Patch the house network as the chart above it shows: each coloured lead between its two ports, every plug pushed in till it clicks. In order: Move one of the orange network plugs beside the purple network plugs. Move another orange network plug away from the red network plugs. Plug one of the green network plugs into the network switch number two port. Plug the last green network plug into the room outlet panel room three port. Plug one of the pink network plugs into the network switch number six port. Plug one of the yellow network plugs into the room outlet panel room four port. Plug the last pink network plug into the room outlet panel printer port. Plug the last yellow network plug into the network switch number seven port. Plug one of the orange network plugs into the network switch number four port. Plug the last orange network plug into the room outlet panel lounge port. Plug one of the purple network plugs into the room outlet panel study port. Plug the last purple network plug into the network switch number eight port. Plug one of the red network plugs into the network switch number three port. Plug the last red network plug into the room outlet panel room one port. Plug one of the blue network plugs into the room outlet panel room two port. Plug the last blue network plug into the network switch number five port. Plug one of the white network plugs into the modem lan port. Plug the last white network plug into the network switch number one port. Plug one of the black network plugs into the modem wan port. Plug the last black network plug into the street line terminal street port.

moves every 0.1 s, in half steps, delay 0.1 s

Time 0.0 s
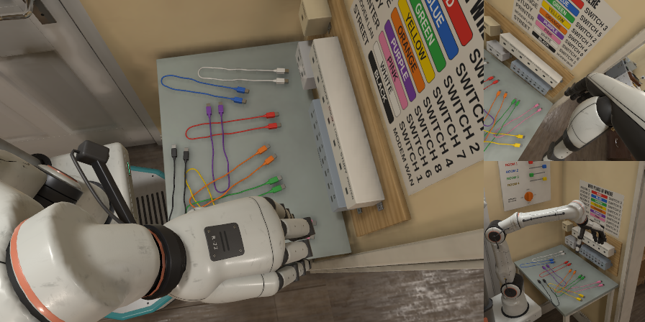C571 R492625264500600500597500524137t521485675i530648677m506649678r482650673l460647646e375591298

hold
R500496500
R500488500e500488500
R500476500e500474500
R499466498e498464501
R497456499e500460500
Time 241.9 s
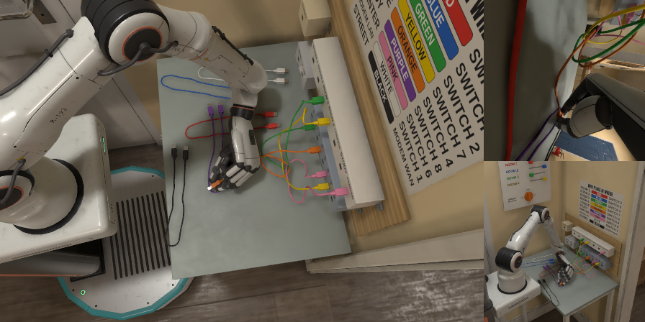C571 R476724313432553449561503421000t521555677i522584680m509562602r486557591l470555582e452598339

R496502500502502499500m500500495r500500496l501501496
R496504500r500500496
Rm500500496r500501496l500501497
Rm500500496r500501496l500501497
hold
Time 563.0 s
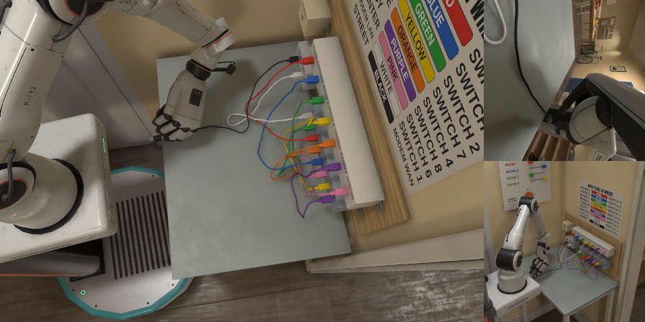C571 R438715350427567491514502401008t521545676i526587678m505562606r486557594l469555585e435583345

Rm499500499
hold
hold
Ri500501500m499500500
hold
R499500498i501501500m498499500
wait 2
Ri501501500
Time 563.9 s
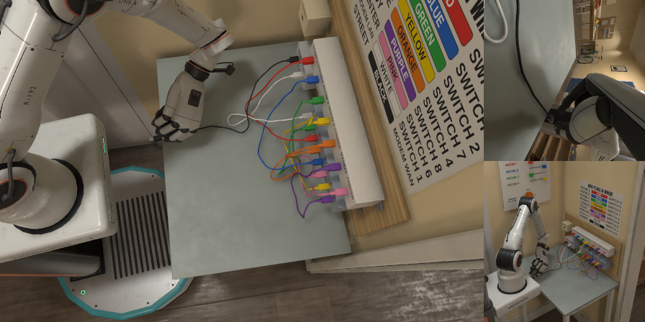C571 R438716350427568491514502401008t521545676i529586678m503562606r486557594l469555585e435583345

Rm498500500
R496500497500498500500t500499500i501503500
R491506496500492500500
R486512496499486498500m498500500
R485516494499486498500
R485516494499488498500
R488522495499494498500m499500499
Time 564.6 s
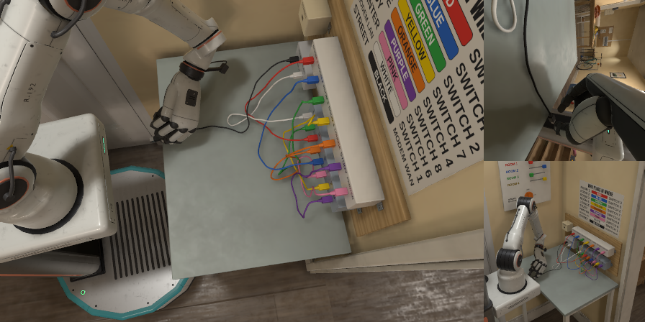C571 R436719349428568484523502403010t521545676i531588678m501562606r486558594l469555585e433584348

R489524497
R491522496
R495516496
R499512498r500499500
R500512500i499503501
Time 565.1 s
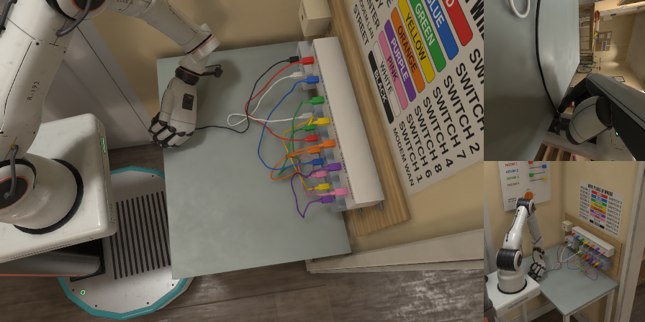C571 R433724348429568482525500403008t521545676i530586677m501562606r486558594l469555585e433588351

Ri498504502r499500500
Ri497505502
Ri496505502
Ri496506502
Ri495506502
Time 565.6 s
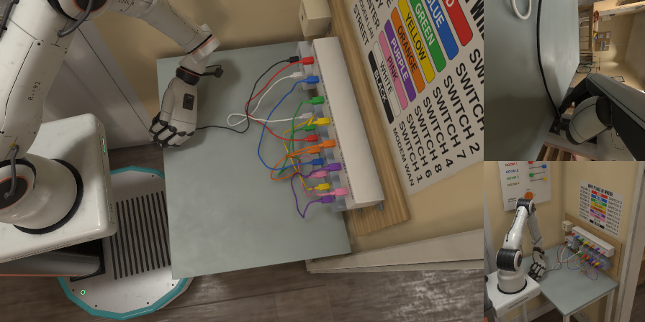C571 R434724349429568481525500403008t521545676i527586678m501560604r485557594l469555585e433588351

R496504497i495506501
R496500497t500504501i500500501m499502502
Rt500504500i502498500
Rt500505500i503497500
Rt500506500i502497500
hold
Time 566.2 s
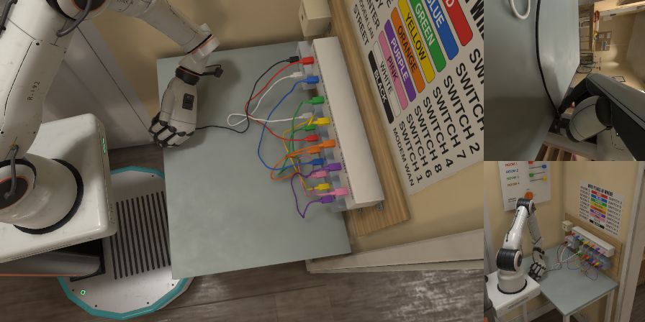C571 R434724348429568482525500403004t521548677i529586678m501560604r485557594l469555585e433588351

Rt500504500i501497500
Rt500501500i499496500m502501502
Rt501503499i498498499m503501501r500500499
Rt501507498i497495498m504501498r501500496l501501497
Rt501510497i498493497m503499495l501501496
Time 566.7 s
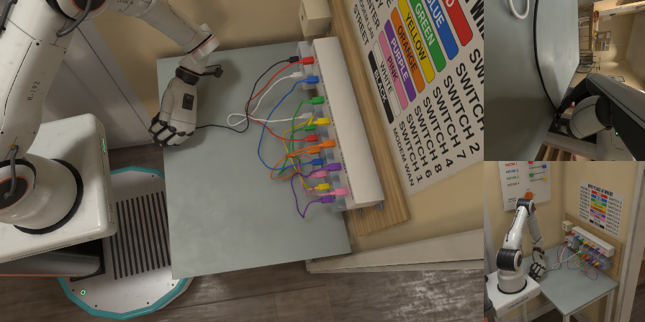C571 R434724348429568481525500403000t521553677i528585678m503561605r485557594l469555584e433588351

Rt501508497i498493497m503499495r500500496l502501496
R497502499m502500495r500500496l501501496
R497502499i499493498m502500495r500500496
R499502498i499493498m501500496r500501496l500501497
Rt501507498m501500496r500501496l500501497
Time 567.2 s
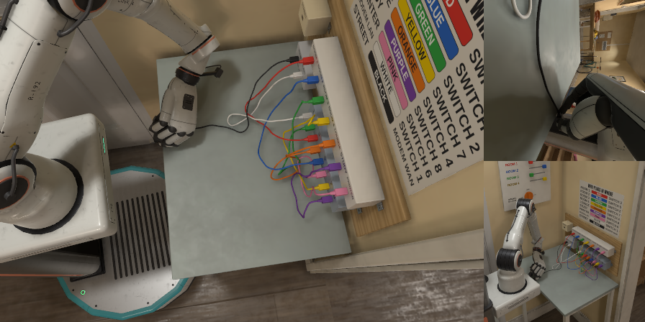C571 R434725349429568482525501403000t520554676i526585677m507561597r486557588l470557578e433588351

Ri499492498m501500496r500501496l500501497
Rm501501496r500501496l500501497
R498498496t502510497i501489497r500501496l500501497
R499492498t501509498i500491498m501502498r500501497
R503480501t500505499i500495499m500502498r500502498
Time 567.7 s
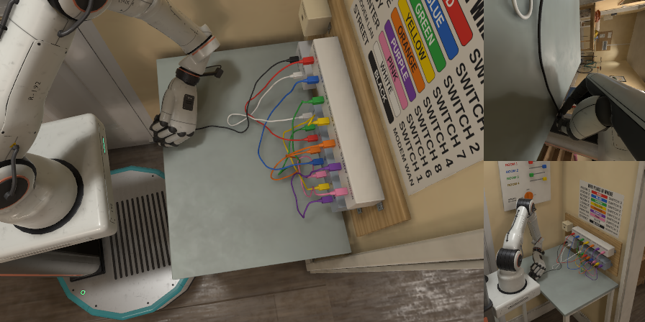C571 R434725349429568482525501403000t520553676i523585678m509562591r486559582l469559574e433588351

R508464502m500502499
R511452503502508499500m500500501r499501500l501500501
R512448505503528496500t500506498
R513448507503546494500t501508498i501493498
R512458509504562491500t501509497i501491497m500501499r500501499l500500499
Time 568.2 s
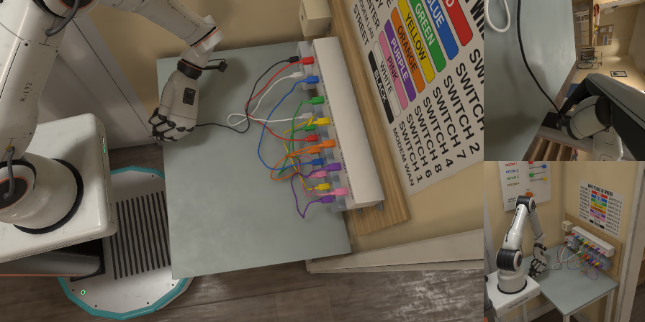C571 R436715350429570489516502401000t518553676i523585678m509563591r485560580l469559573e432581346

R514466513504570491500t501510497i501489496
R519470515504576491500t501511497i501488496
R526470518503576494500t502513496i502487496
R529470520504574498500t502513496
R533468528504576500500
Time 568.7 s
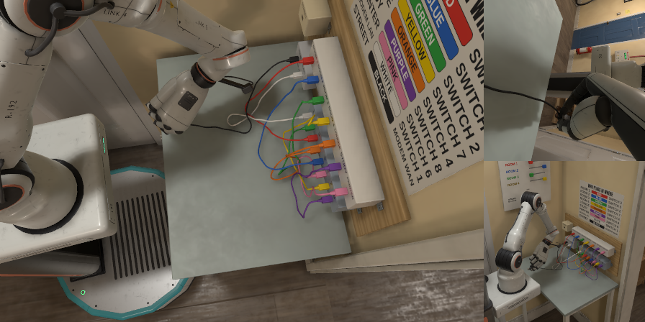C571 R441706357445576534454506411000t517553676i523584677m509564590r486561580l468559572e436571329

R536468533507576501500m500500499
R540466540508576502500
R545466549511576503500
R549466557514576504500
R552466563516576505500
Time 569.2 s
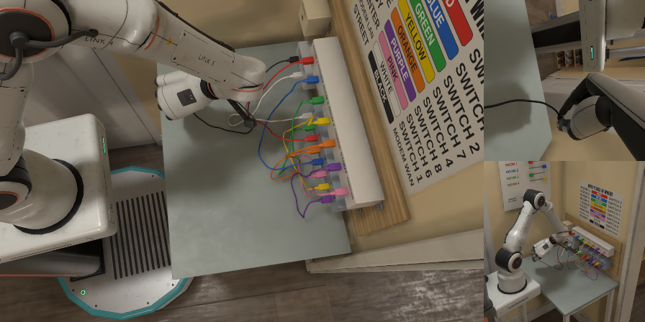C571 R454697369481573565408510463000t517554676i523584678m509564589r486561580l468559572e435564316

R558466564518574504500t501512496
R563468566519574501500
R573468563520574498500
R581466556517574498500
R590462549517574498500
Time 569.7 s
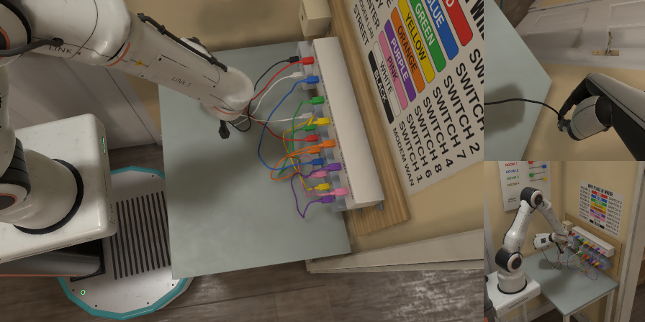C571 R473688387530563571406508533000t516554676i523584678m509564589r486561580l468559572e429559311

R597456541514574497500
R599450535512574498500
R589444534512572501500
R578444530512570505500
R565446531513568511500
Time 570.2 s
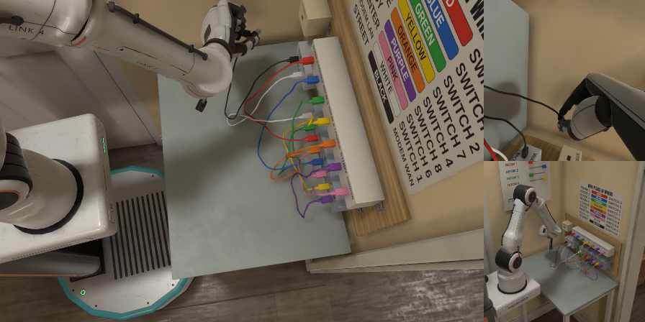C571 R502676398571557542449501586000t515554676i523584678m509564589r486561580l468559572e420554312

R551458527513558516500
R549474523509538513500
R545488516505520509500
R535496506
R522498502
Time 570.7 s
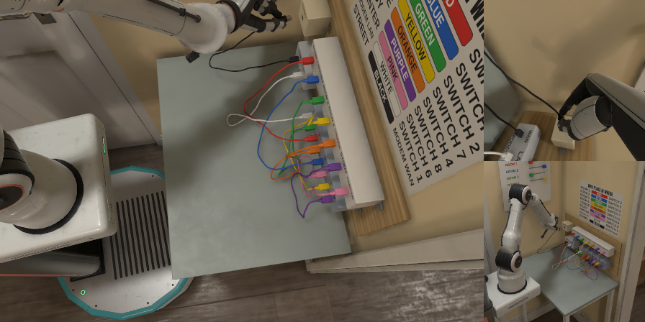C571 R517668403575565514491489599000t515554676i523584678m509564589r486561580l468559572e416554316

Ri501489496
Rt504507498i501493498
Rt504505499i500496499m500500501
Rl501500501
Rm500499502r500500501
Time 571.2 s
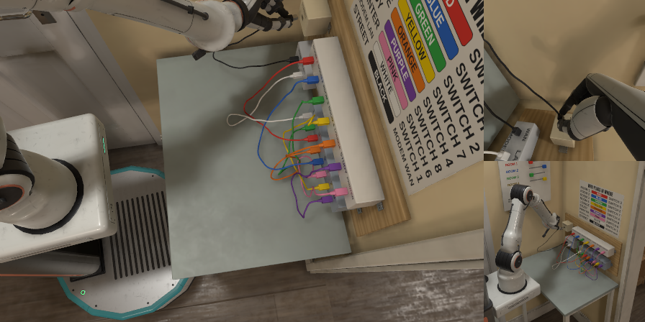C571 R520668404575564514491489599000t517553676i523584678m509564589r486561580l468559572e418555317

hold
hold
hold
hold
hold
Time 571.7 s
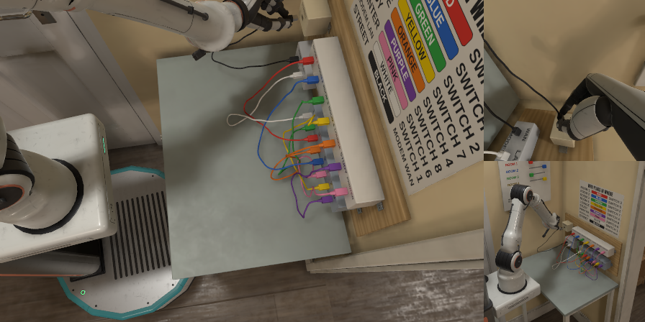C571 R520668404575564514491489599000t518553676i523585678m510563590r486561581l469559573e418555317

R504496500502500504500
R511496499503498510500
R513498500502498512500
R511498499502498512500t501507498i501493498
R509498500t501508498i501492498m500501499r500500499
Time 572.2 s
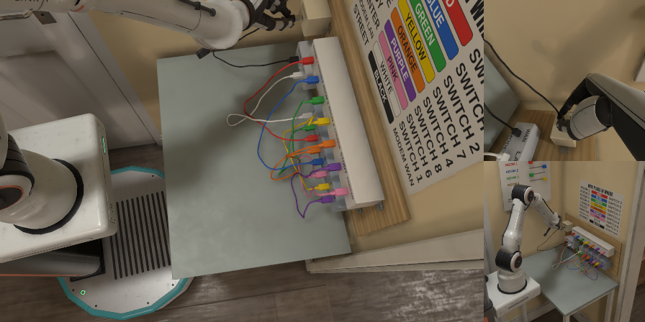C571 R522668404572568515491487599000t518553676i523585678m510563590r486561581l469559573e420556317

R510496497t501510497i501490497l500500499
R508498498t501508498i501492498
R506496499t502506498i501495498
Rl501500500
R502498499i501494498
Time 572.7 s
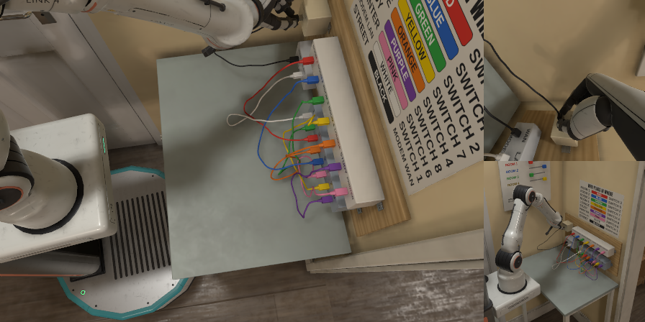C571 R525668405569570516491486599000t518553676i523584678m510564589r486561580l468559572e422557317

hold
hold
Rt501508498i501492498
Rt501511497i501489497
R503500496502498499500t501513496i502486495
R505500497t501515495i502484494
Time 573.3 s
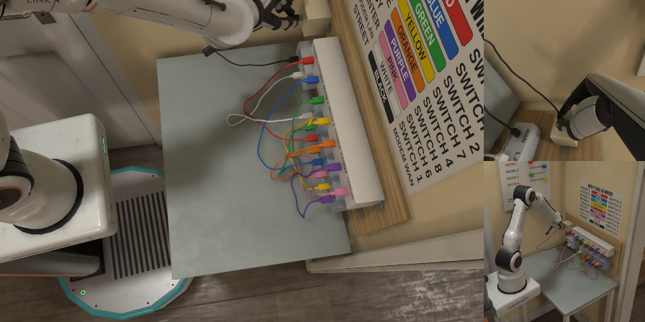C571 R525668405569570517490486599000t518554676i523584678m510564589r486561580l469559572e422557317

R508500498t501516495
R509500500
R508500498t501516495
hold
hold
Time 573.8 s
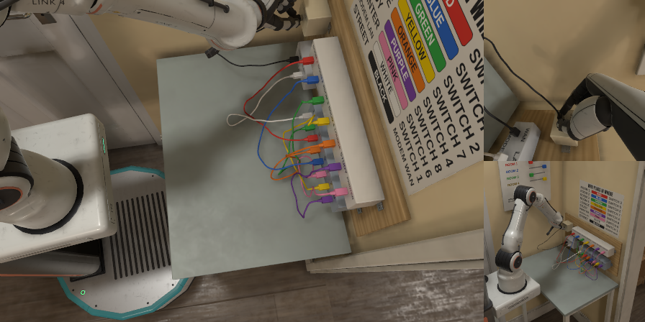C571 R526668405569570517490486598000t518553676i523583677m510564589r486561580l469559572e423557318

hold
hold
R501496497t500515495
R498496496t500511497i502489497
Rt500504499i500496499
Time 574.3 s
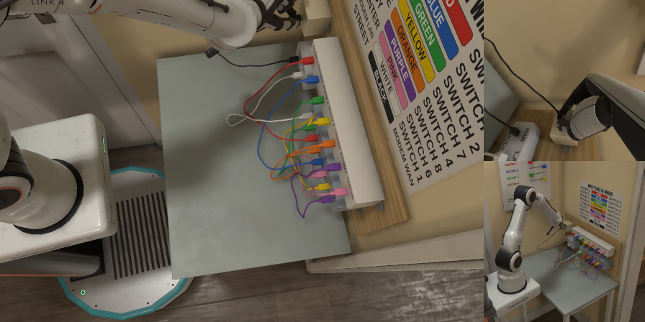C571 R526668404569570517490486598000t517553676i523583677m510564589r486561580l469559572e423557318

R496496497t501500500i500501500
R489492497t501500500
R482490496
R478494496
R480498497
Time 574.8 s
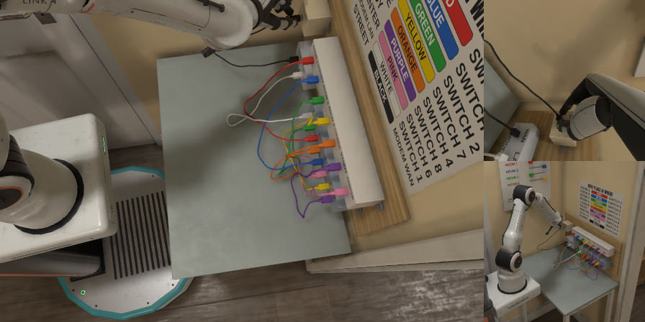C571 R523667404569570517490486598001t517552676i523585677m510564589r486561580l469559572e421556317

R489502497i500499500
Ri500498500
Rt502496500m500497505r500499502l501498505
Ri499500500m500496507r500497509l500498504
Rt503496501i499501501m499499510r500498506l501497508
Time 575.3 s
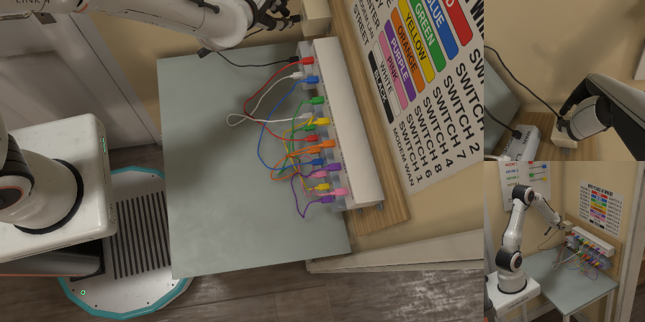C571 R522667404569570517490486598000t519551676i523583677m510562592r486560581l469558575e420556317

Rm499500507
Rm500500505r500500503l501500504
R498496496t501500500m500500503l501500503
Rm500500503r500500503
Rm500500503r500500503l500500502
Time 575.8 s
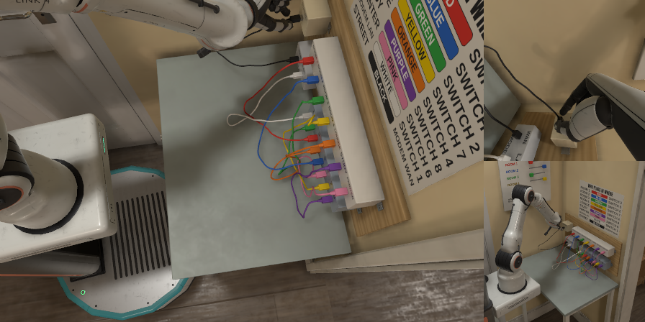C571 R522667404569570517490486598004t521548677i522585678m509561602r486558589l470556582e420556316

Rm500501503r500500503l500500502
hold
Rr500499502
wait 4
R496500497
R495504498
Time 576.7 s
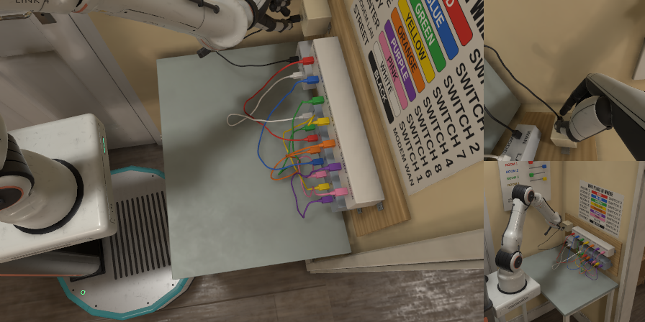C571 R522667404569570517490486598004t521548677i522585678m509562605r486557594l470556585e420556316

R495506498
R497506499
hold
hold
R498496496
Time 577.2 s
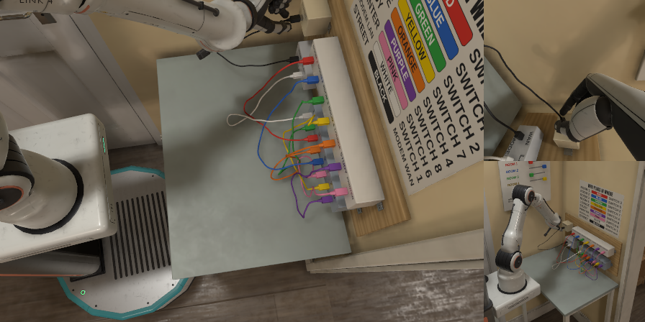C571 R521669404569570517490486598004t521548677i522585678m509562605r486557594l470556585e420556317

Rt500506500i501495500
R498498496
Rt500506500i501494500
Rt500506500i500494500
Rt500505500i500494500
Rt500506498i501494498
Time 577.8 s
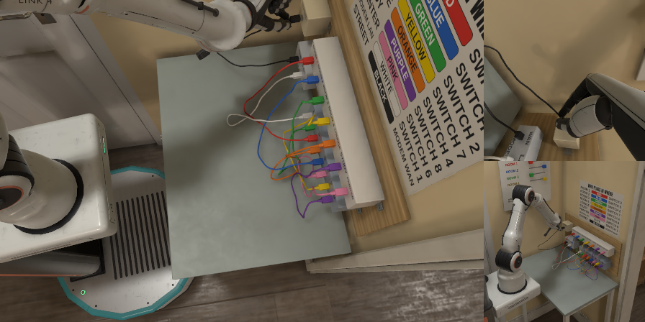C571 R521669404569570517490486598000t522555677i523579679m509562605r486557594l470556585e420556317

Rt501516494i503484494m500500496r500501497l501500497
Rt502525491i504475491m500499495r500500496l501501496
Rt502526491i504474490m500500495r500500496
Rm500500495r500500496l501501496
Rm500500495r500500496
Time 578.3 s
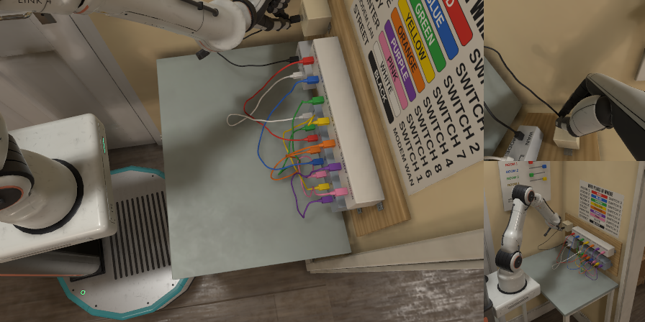C571 R521669404569570517490486598000t522556677i523576679m509561600r486557589l470556581e420556317

Rm500500496r500500496l501501497
Ri505475490m500500496r500501496l500501497
Rm500500496r499501496l500501497
R502498499
R502498499m500501497r499501497l500501497
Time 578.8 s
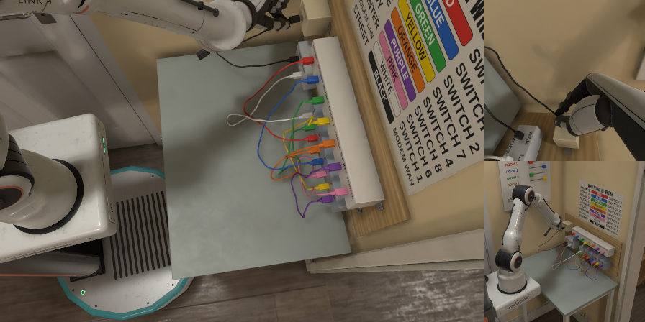C571 R521669404569570517490486598000t525558677i533573679m509562593r486558583l470558575e420556317

R503494501m500501497r500501497
R505494502i493481491m500502498r500502498l500501498
R505494502m500502498r500502498
R507494501501500497500i497480491
R511492499r499502499
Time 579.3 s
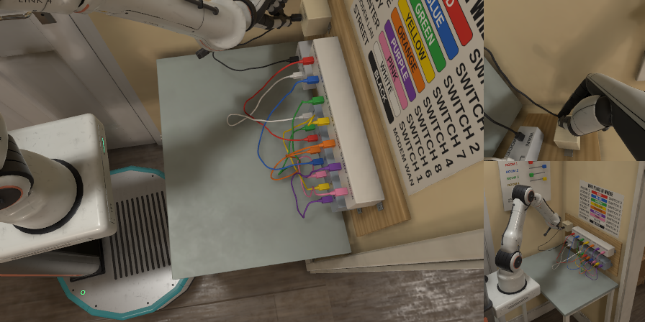C571 R521669405569570517490486599000t516559676i524572678m509564589r486560580l469559573e420556317

hold
hold
hold
hold
hold
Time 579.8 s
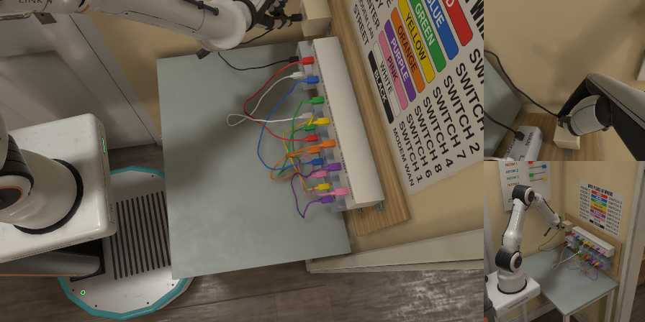C571 R521669405569570517490486599000t517559676i524572678m509564589r485561579l469559573e420556317

hold
hold
hold
hold
hold
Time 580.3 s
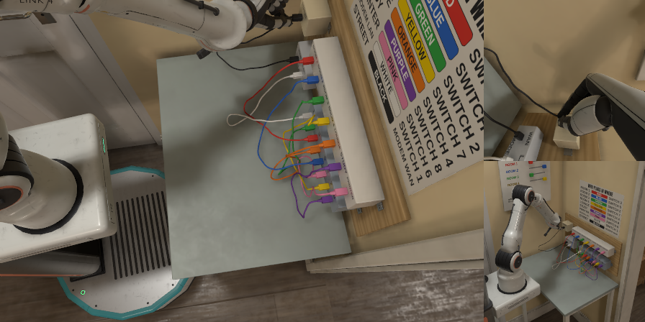C571 R521669405569570517490486599000t517559676i524572678m509564589r485561579l469559573e421556317

hold
hold
hold
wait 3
R508494498
R510494497
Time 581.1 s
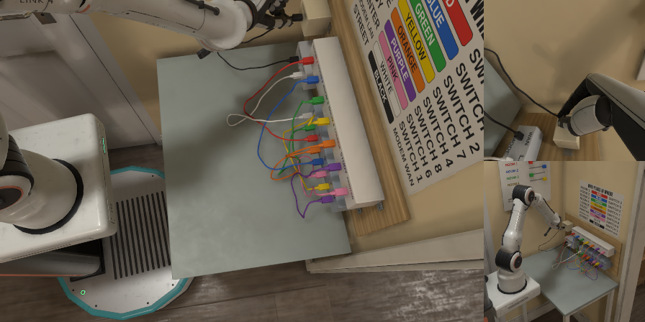C571 R521669405569570517490486599000t516559676i524572678m509564589r485561579l469559573e421556317

R512494496
hold
R511494499
hold
hold
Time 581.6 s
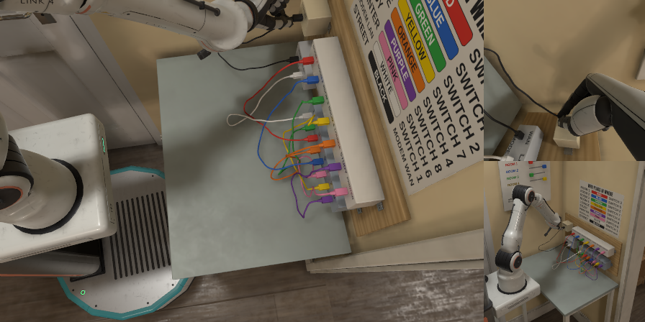C571 R522669404569570517490486599000t516559676i524572678m509564589r485561579l469559573e421556317

hold
R502494499t507521492i503482492
R496496497t507520493i503483493
R495498498t506513495i501490495m500499504r500499502l501499502
Rt504500499i498502499m500497510r500499505l501499503
Rt504490500i497511500m500499510r500497512l501497510
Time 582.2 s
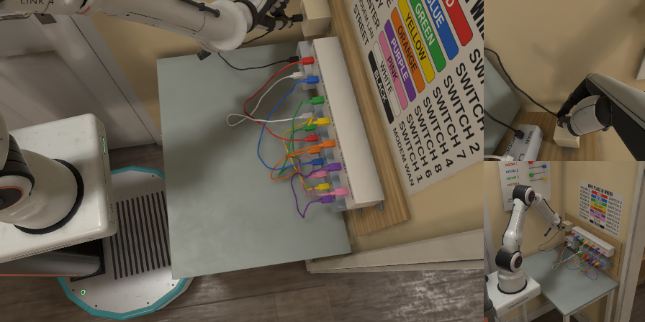C571 R522669404570570517490486599000t518559676i526572678m509564589r485561580l469559573e421556317

Rt505489501i497513501m500498511r500498507
Rt504490501i497511501m500500503
Rt500496500i498505500m499500503r500500503l500500503
Ri500501500m499500503
Rt499501500i500499500m500500503l501499502
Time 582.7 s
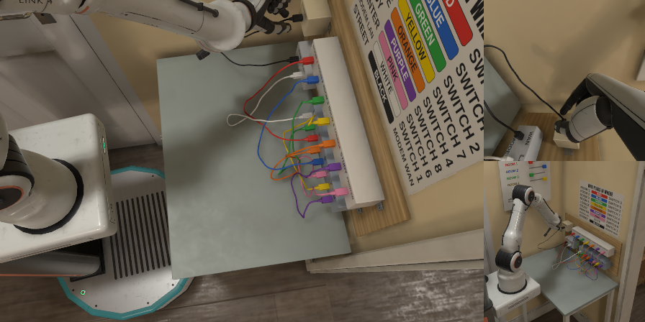C571 R521669404570570517490486598006t522547677i522586678m509562602r486558590l469556583e420556317

Ri500499500m500500502r500499502
hold
hold
hold
hold
